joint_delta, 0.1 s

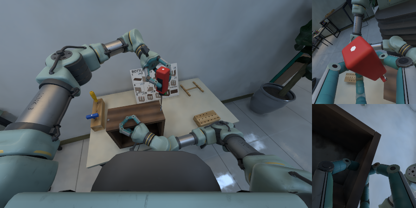R joints 50 18 -102 119 -31 -55 105, 382 171 261, 52 86 0, 0 0 100, 11, tips 0 -19 133, 3 8 132, -9 8 130. L joints 95 13 -93 57 -60 117 139, 467 -40 458, -68 -59 -43, -65 76 -1, 31, tips 0 35 146, 4 -17 139, -6 -17 140. Torso joints 436. Base. Head 0 49. Camera 105 0 728, 66 0 -76, 0 -100 0

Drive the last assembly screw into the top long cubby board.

R501500500499500501501502t500524480i479478471m521485476 L497502500504500496502485t500459479i480525475m522526477 B500500500
